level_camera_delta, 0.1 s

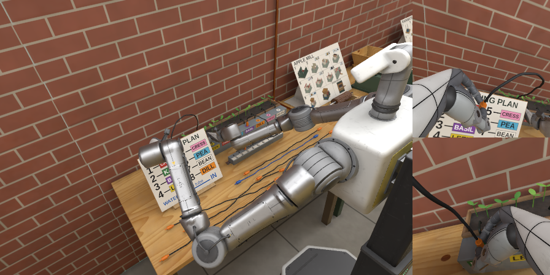R -151 917 1121, -71 65 -29, -31 8 95, 6, tips 17 35 121, 20 65 124, 7 49 68, -11 47 60. L -223 667 851, 50 65 58, 78 -4 -63, 2, tips 18 -38 121, 19 -63 124, 7 -49 67, -11 -47 60. Base. Camera 1003, -7 60 80, 99 12 0

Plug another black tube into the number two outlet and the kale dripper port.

R500501500500500500506t499497500i500504500m500500500r500500500 L500500500500500500498t502490497i501508497m500501500r500500500 B500500500
